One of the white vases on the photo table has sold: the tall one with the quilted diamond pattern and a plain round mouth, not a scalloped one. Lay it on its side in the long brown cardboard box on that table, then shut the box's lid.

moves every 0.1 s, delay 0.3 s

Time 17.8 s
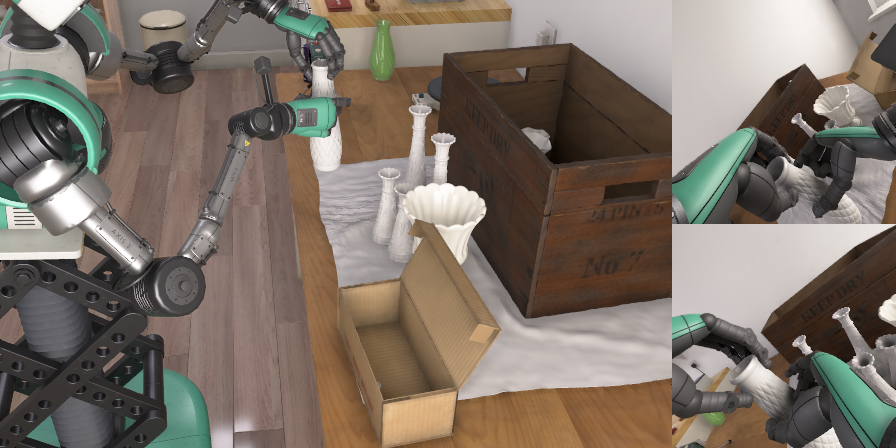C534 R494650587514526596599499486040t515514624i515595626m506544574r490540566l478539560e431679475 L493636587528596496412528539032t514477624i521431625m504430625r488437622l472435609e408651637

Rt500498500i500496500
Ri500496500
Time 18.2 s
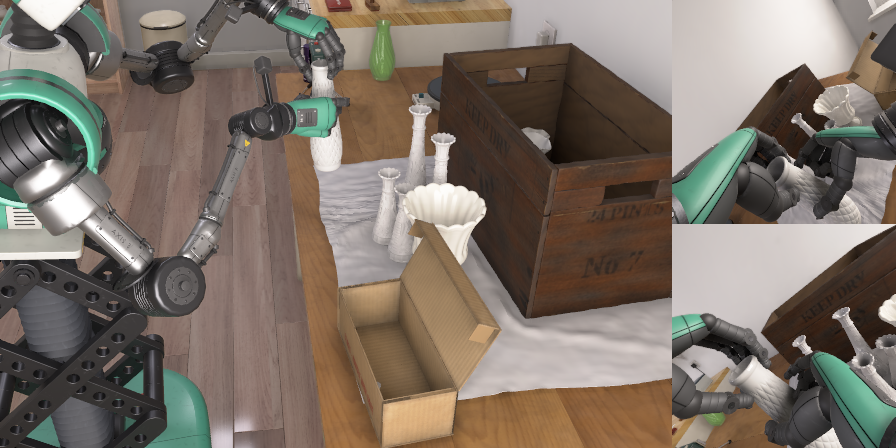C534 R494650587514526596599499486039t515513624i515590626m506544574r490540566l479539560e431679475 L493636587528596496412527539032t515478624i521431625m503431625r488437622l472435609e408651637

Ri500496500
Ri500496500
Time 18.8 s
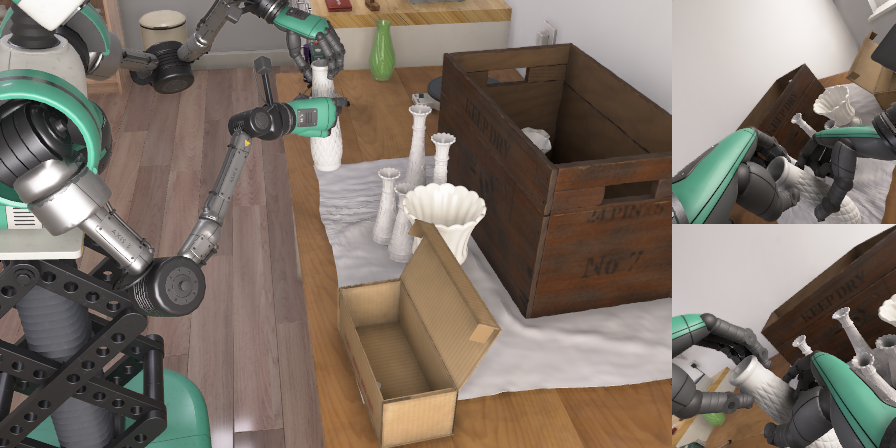C534 R494650587514526596599499486038t515510624i515583626m506544574r490540566l479539560e431679475 L493636587528596496412527539032t515478624i521431625m503431625r488437622l472435609e408651637

Ri500495500
Ri500494500
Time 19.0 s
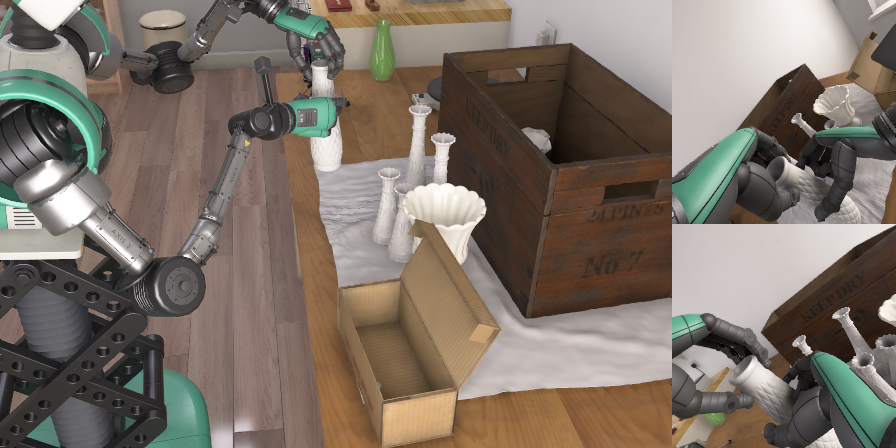C534 R494650587514526596599499486037t515510624i515580626m506544574r490540566l479539560e431679475 L493636587528596496412527539032t515478624i521431625m503431625r488437622l472435609e408651637

Rt500504500i500496499
Rt501522497i502479495m500500498r500500498l500500498
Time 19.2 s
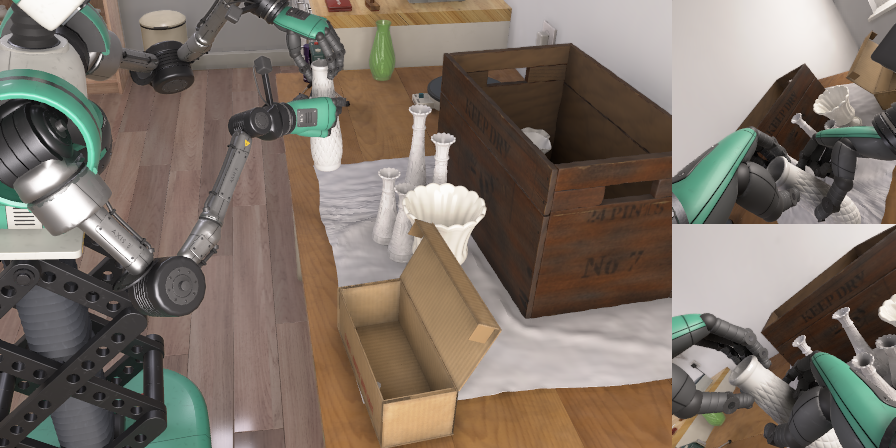C534 R494650587514526596599499486036t515510624i515578626m506544574r490540566l479539560e431679475 L493636587528596496412527539032t515478624i521431625m503431625r488437622l472435609e408651637

Rt503539491i505464487m500500497r500500497l500500497
Rt504544485i506457481m500500497
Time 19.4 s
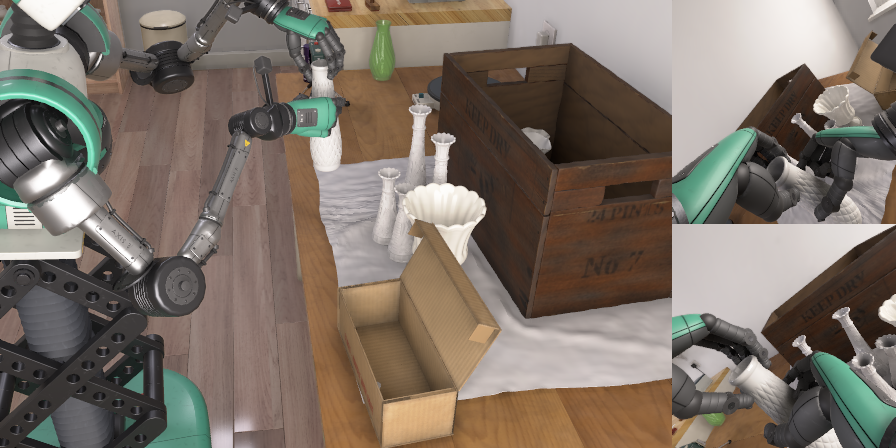C534 R494650587514526596599499486035t515510624i515576626m506544574r490540566l479539560e431679475 L493636587528596496412527539032t515478624i521431625m503431625r488437622l472435609e408651637

Rm500500497r500500497l501500497 L500500500t504460484i500522493m501513495
Rt503543484i499455478m500500497r500500497 Lt500482496i500509498m500505499
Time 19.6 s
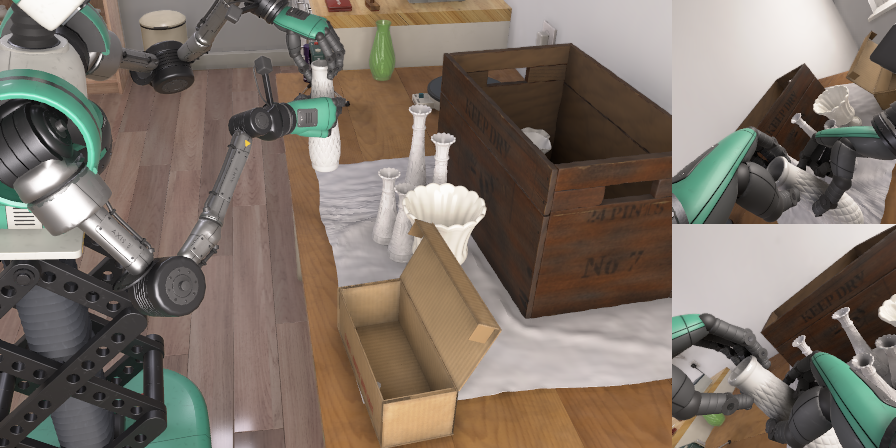C534 R494650587514526596599499486027t515516624i516573625m506544573r490540565l479539559e431679475 L493636587528596496412527539032t515478624i521431625m503431625r488437622l472435609e408651637

Rt505542484m500500497l501501498 Lt499500500i500499500m500499501
Rm500500497r500500497l500500498 Lt499501500i499499500m500498500r500499500l500499500
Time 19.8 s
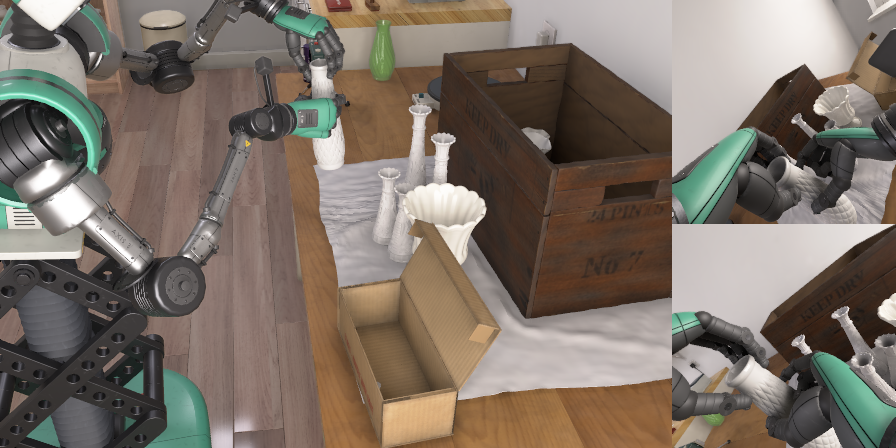C534 R494650587514526596599499486025t516518624i521573625m506544572r490540564l479539557e431679475 L493636587528596496412528539031t517478624i521432625m503432624r488437622l472435609e408651637

Rt507543483m500500497l500500498 Lt499501500i499498500m500498500r500497500l500497500
Lt500501500i500498500m500498500r500496500l500496500
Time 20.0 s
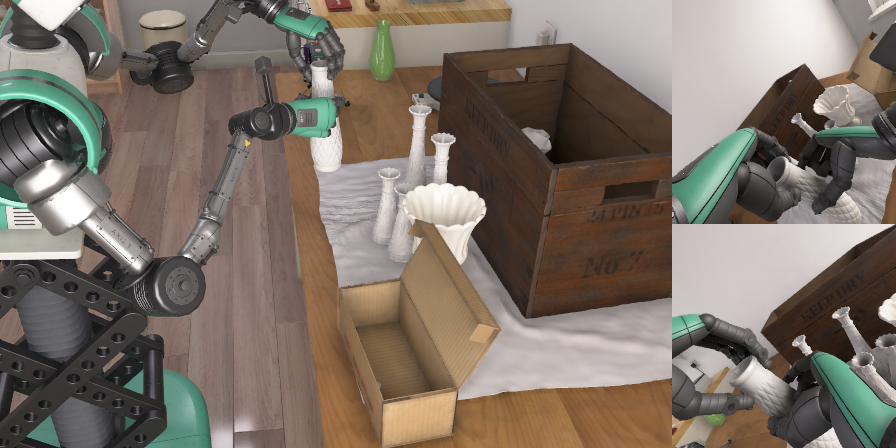C534 R494650587514526596599499486025t514519624i517573625m506544570r490540562l479539556e431679475 L493636587528596496412528539033t516479625i521431626m503431625r488437622l472435609e408651637

Rm500500497r500501497l500501498 Lt500503499i500496500m500496500r500494500l500494500
Lt500508499i500491500m500491500r500488500l500487500
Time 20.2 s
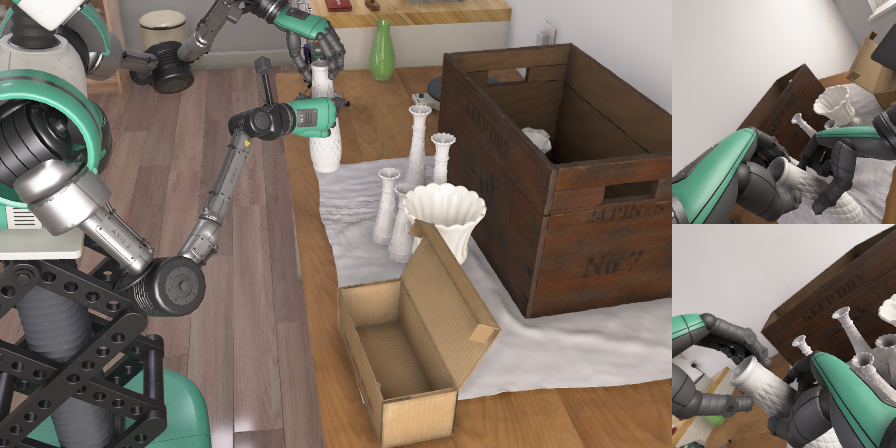C534 R494650587514526596599499486025t514519624i516573625m506544568r490540560l479540555e431679475 L493636587528596496412528539036t516481625i521430626m503429625r488437622l472435609e408651637

Lt500511500i500486500m500486500r500484500l500485500
Ri507454478m500501498r500501499l500501499 Lt499509500r500484500l501487500
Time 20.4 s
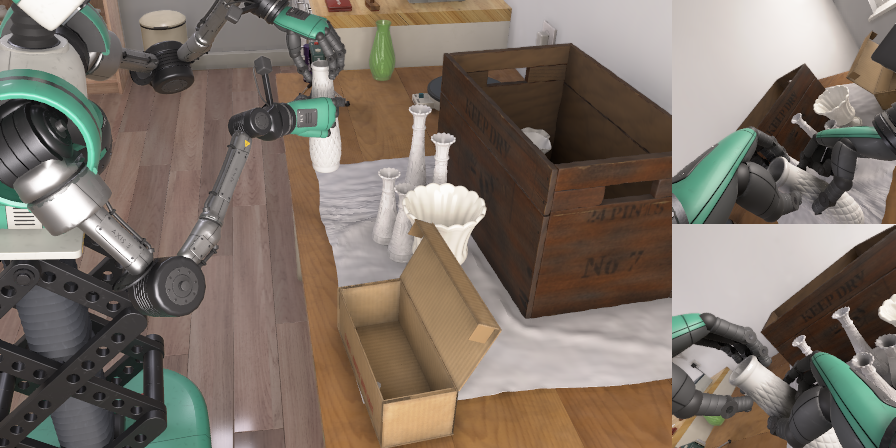C534 R494650587514526596599499486025t515519624i516574625m506544566r490540559l479540554e431679475 L493636587528596496412528539038t516481625i521428626m503428625r488434622l472432609e408651637

Li500494500m501494500
Lt500501500
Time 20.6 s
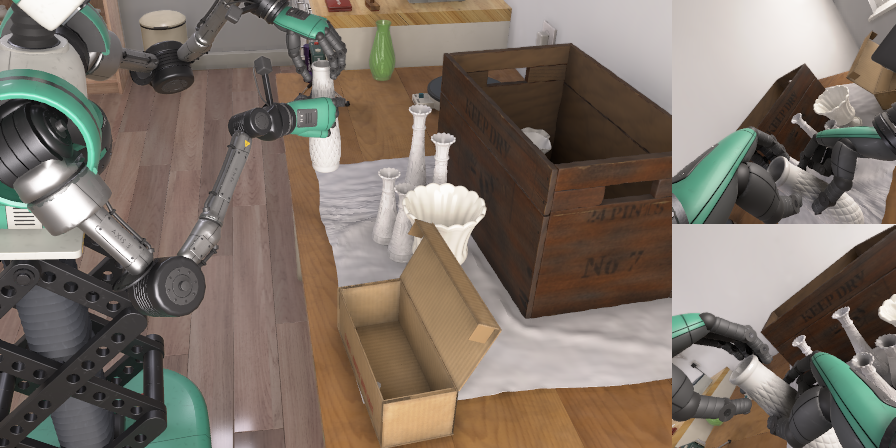C534 R494650587514526596599499486025t515519624i516574625m506544565r490541557l479541552e431679475 L493636587528596496412528539048t516486624i521423626m503423625r488427622l472424610e408651637

Rt506542484r499501499l500501499 Ll500497500
hold
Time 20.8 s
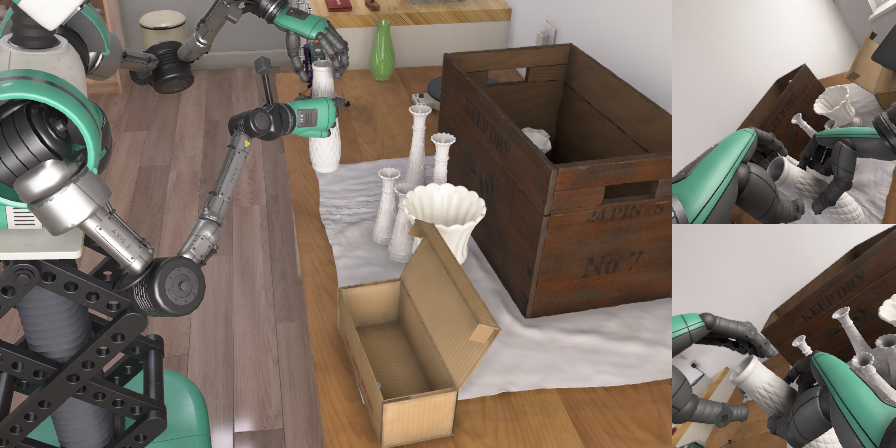C534 R494650587514526596599499486025t515519624i515574625m506544564r490541557l478541552e431679475 L493636587528596496412528539062t515492624i521415626m503415625r488417622l473416609e408651637

Ll499498500
L499498500
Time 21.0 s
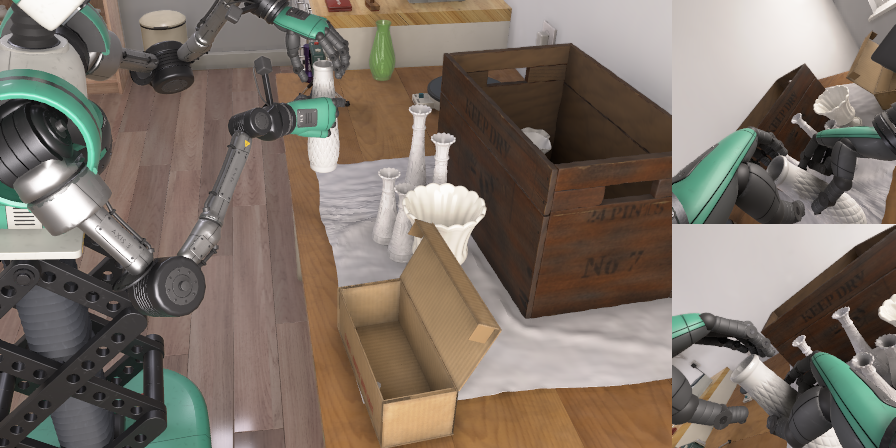C534 R494650587514526596599499486025t515519624i515574625m506545563r490542557l478541552e431679475 L493636587528596496412528539063t515492624i521414626m504414625r488415622l473414609e408651637

L499495500
L499487501
L499478504
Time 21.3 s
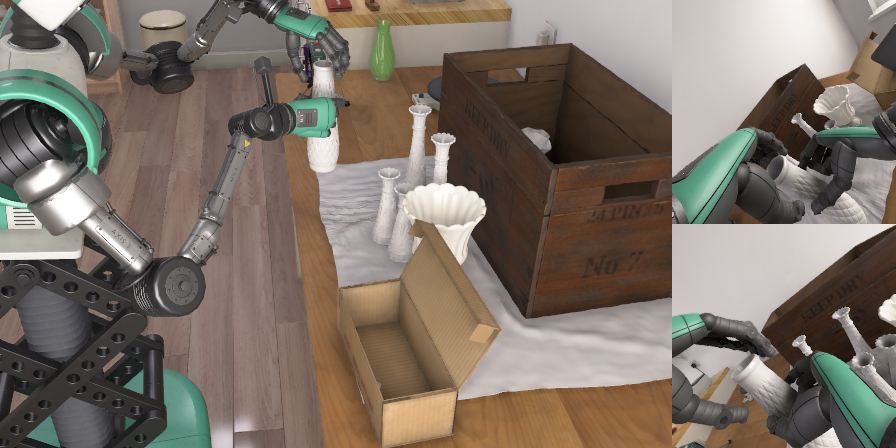C534 R494650587514526596599499486025t516519624i514574625m506545563r490542556l478542551e431679475 L493636587528596496412527539063t515492624i521415626m504414625r488414622l473412609e408651637

R500499499 L497470511
R500499497499499500500 L495467519
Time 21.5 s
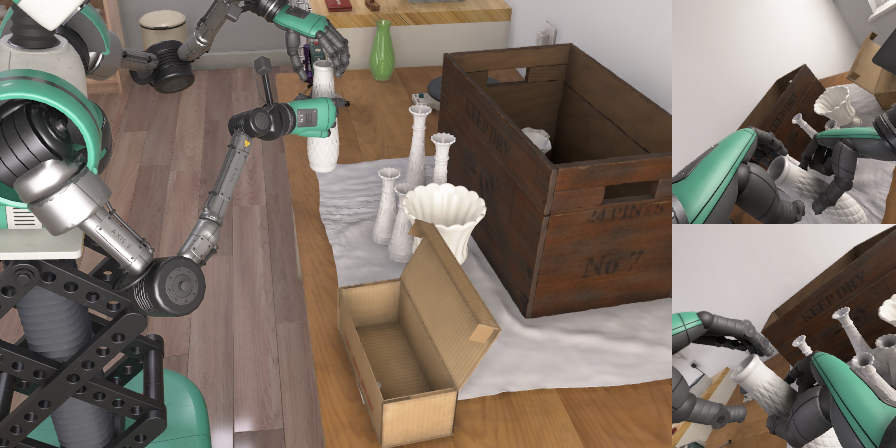C534 R494650587514526596599499486025t516519624i514574625m506545563r490542556l478542551e431679475 L493635587528596497412527539063t515492624i521415626m504414625r488414622l472412609e408651637

R501498490496499500500 L493471529
R502497483492498500500 L491477538
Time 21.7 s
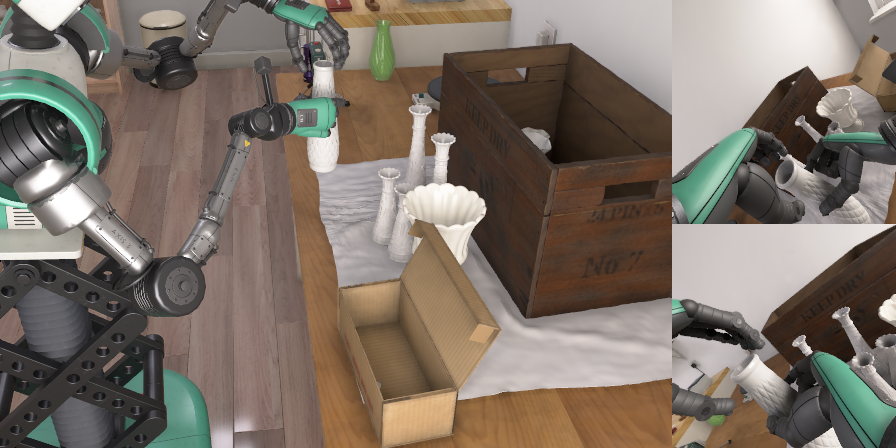C534 R494650587514526596599499486025t516519624i514574625m506545563r490542556l478542551e431679475 L493630588528596496412528539063t515492624i521415626m504414625r488414622l472412609e410649637

R504496473488497500500 L490487546
R505495466485496500500 L489495550
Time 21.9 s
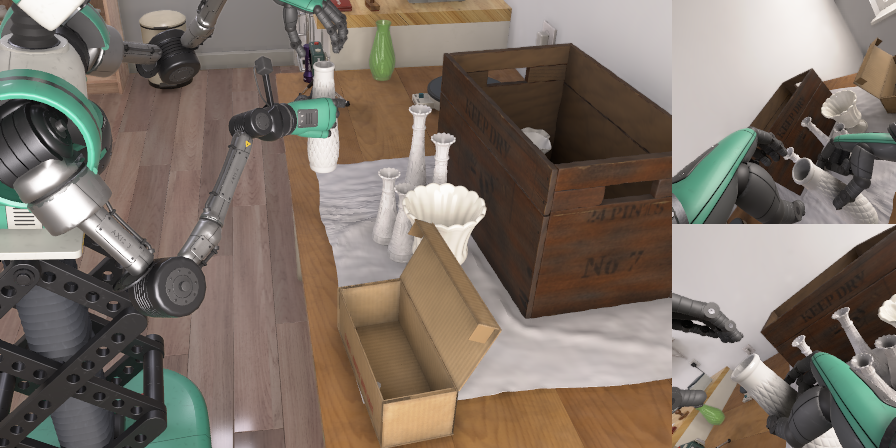C534 R494650586513527595599499486025t516519624i514574625m506545563r490542556l478542551e432678475 L492623593529596496412528539063t515492624i521415626m504414625r488414622l472412609e411646638

R506495460483496500500t503542484r500501500e520476464 L490501547
R506495458482496500500e518473464 L491502541
